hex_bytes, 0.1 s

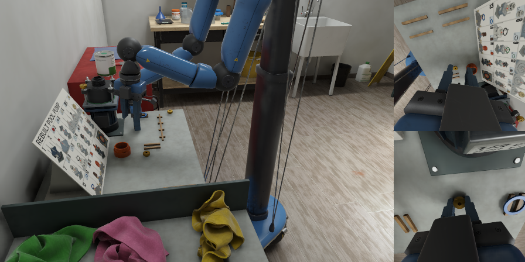R -282 705 1249, 0 100 0, -26 0 97, 27. L -222 466 905, -8 100 -1, -97 -7 25, 32. Base. Camera 724, 1 50 86, 100 -1 0

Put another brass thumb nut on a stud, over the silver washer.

808802727800800800D91800800800800800800AA1800800800
